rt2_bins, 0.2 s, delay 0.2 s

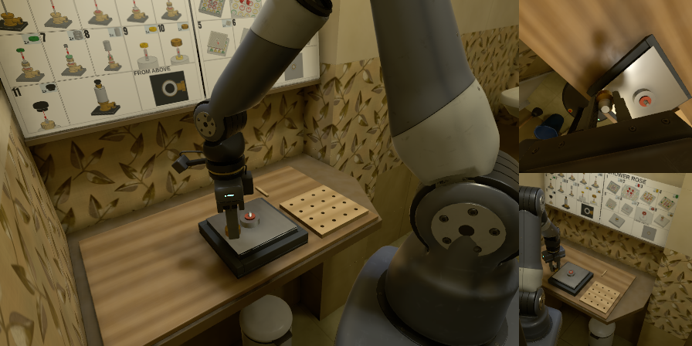R 421 -11 107, -1 0 -100, 62 -78 -1, 29. Base. Camera 109 390 492, 46 -75 -47, -87 -50 -5

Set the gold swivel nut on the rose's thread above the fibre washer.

0 131 108 128 128 126 155 255 128 128 128
